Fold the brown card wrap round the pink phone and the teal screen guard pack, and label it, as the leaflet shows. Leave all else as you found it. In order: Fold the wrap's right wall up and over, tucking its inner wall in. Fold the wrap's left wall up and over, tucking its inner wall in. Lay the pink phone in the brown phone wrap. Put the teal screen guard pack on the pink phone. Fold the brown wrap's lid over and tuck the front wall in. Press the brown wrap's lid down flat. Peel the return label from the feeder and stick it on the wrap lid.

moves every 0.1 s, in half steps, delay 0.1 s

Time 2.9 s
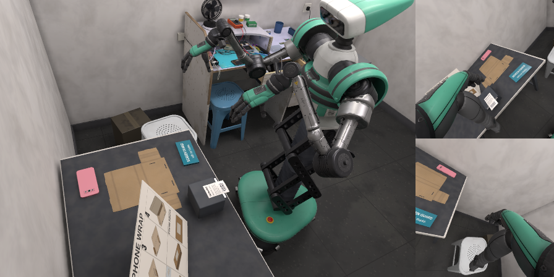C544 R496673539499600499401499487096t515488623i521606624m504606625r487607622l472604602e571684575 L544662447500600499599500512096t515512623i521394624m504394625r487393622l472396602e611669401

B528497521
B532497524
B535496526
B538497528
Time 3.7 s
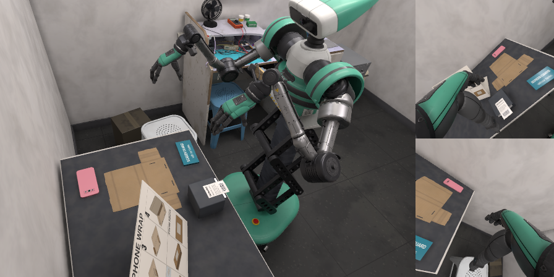C544 R463674512500600499404500471096t515488623i521606624m504606625r487607622l472604602e531684560 L525662430501600499596500528096t515512623i521394624m504394625r487393622l472396602e598669395

B537497528
B534497526
R504496499 B531497523
B527497520
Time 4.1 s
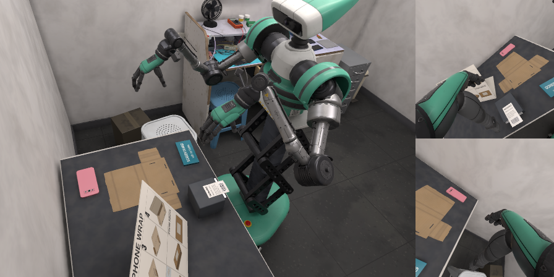C544 R448674498500600500407500464096t515488623i521606624m504606625r487607622l472604602e513684551 L517662420501600500594500535096t515512623i521394624m504394625r487393622l472396602e593669391

B522498516
B517498512
B511499508
hold
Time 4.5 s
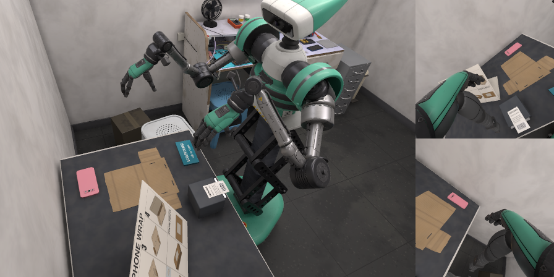C544 R441674490500600500408500460096t515488623i521606624m504606625r487607622l472604602e504684546 L512662415501600500592499539096t515512623i521394624m504394625r487393622l472396602e590669389

hold
hold
hold
hold
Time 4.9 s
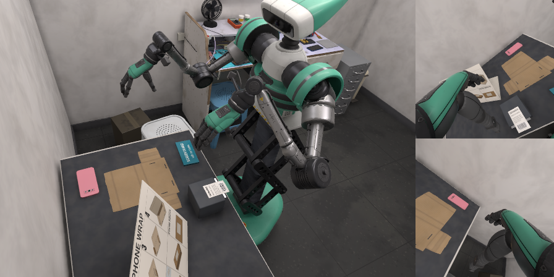C544 R442673490500600499408499460096t515488623i521606624m504606625r487607622l472604602e504684546 L513662415500600499592500539096t515512623i521394624m504394625r487393622l472396602e590669389

hold
hold
hold
hold
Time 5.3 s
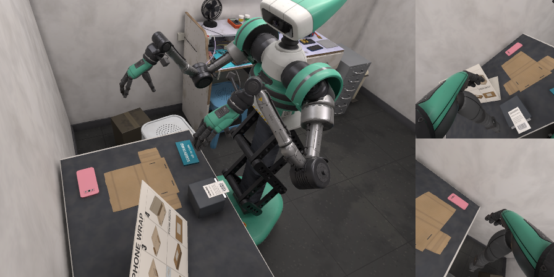C544 R442673490500600499408500460096t515488623i521606624m504606625r487607622l472604602e504684546 L513662415501600500592500539096t515512623i521394624m504394625r487393622l472396602e590669389

Rm500499500
Ri498500500m500488501r500494501l500499500
Ri496500500m500457488r500467498l502482507
Ri495500500m502442464r502438474l505451500
